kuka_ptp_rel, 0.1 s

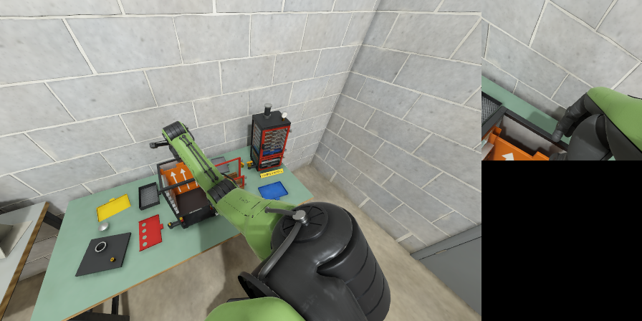R joints 46 11 71 -81 19, 704 -273 1142, 3 6 -100, 92 -39 0, 25, tips 15 32 124, 23 62 126, 6 82 130, -10 40 66. Torso joints 901. Base. Head -48 44. Camera 107 -62 1660, 48 -53 -70, -74 -67 0

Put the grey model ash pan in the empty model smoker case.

PTP_REL {A1 0.12, A2 0.01, A3 -0.38, A4 0.21, A5 -0.02}
GRIP(16.2)
SET_middle({middle_x -0.8, middle_y -6.1, middle_z -1.8})
